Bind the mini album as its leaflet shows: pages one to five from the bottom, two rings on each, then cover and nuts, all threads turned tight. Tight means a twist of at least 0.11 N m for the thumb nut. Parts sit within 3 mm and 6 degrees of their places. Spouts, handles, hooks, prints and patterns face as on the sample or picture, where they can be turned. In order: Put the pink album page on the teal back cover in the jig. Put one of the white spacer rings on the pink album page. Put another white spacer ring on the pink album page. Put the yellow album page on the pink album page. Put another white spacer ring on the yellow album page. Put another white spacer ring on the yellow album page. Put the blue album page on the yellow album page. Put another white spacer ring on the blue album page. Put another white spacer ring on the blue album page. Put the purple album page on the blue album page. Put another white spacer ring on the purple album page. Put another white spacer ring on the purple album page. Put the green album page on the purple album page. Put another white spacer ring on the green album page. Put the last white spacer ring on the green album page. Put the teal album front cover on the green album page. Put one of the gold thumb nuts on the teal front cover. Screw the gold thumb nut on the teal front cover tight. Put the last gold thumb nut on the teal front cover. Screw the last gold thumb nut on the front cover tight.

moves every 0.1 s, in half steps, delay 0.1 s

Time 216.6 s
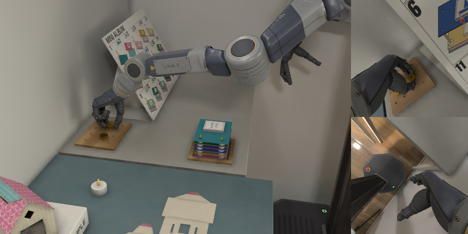C527 R612629588562576482424564508096t515488623i521606624m504606625r487607622l472604602e675586584 L447643516498600500593502463020t515470625i524435625m506435625r490460566l478461560e539576469

Lt501495498i500502499m500502499r500500499l501500499
Lt502488496i499504498m500504498r500500497l501500497
Lt502483495i499506498m500506497
Li499507498m500507497r500500497
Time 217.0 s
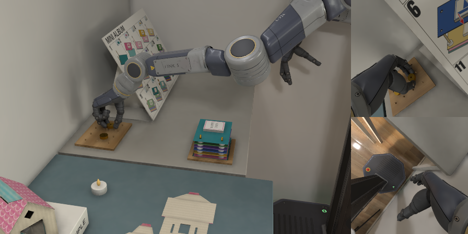C527 R612629588562576482424564508096t515488623i521606624m504606625r487607622l472604602e675586584 L447643516498600500593502463017t515468623i524436625m506436625r490460564l479461557e539576469

Li499508498r500500497l501500497
Lt501487496
Lr500500497
Lr500500497l500500498
L502496500
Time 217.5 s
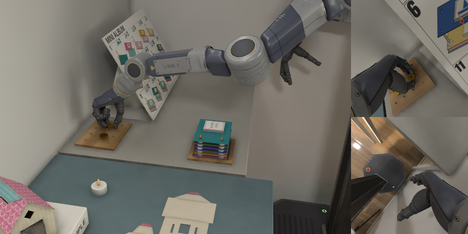C527 R612629588562576482424564508096t515488623i521606624m504606625r487607622l472604602e675586584 L447643516498600500593502463017t515468624i524436625m507436624r490460560l479461555e539576469

L502484500
L502468500r500499498l500499498
L502444500
L502424500
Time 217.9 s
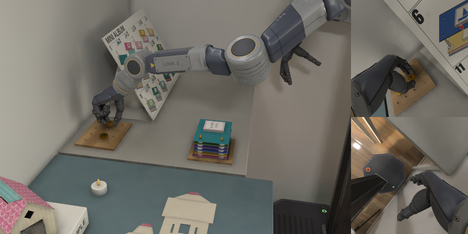C527 R612629588562576482424564508096t515488623i521606624m504606625r487607622l472604602e675586584 L447638516498600500593502462017t515468624i524436625m507436624r490460558l479460552e539574467

L508416497500496500500r499499499l500499499e497470472
L517420494500490500500e500470468
L533444488500478500500
L546470480500468500500r500498499l500499500
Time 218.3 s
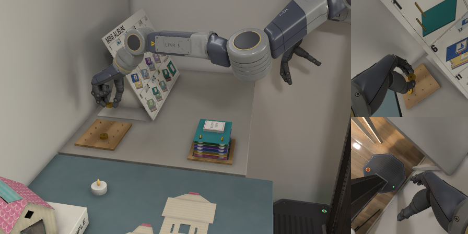C527 R612629588562576482424564508096t515488623i521606624m504606625r487607622l472604602e675586584 L449621515498600500595502468017t515468624i524436625m507436624r490459557l478459551e540569459

L552488477500464500500
L554496477502464500500
L554498477500464498500
L554498477500462498500e522514485
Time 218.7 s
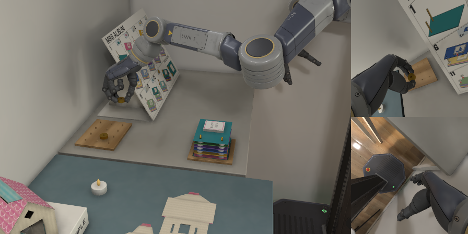C527 R612629588562576482424564508096t515488623i521606624m504606625r487607622l472604602e675586584 L460619510497600500600503495017t515468624i524436625m507436624r490457556l478458551e547573454

L552498479500462500500e521514487
L552500477500464500500e521518491
L554500477500464498500
L554498477500462498500
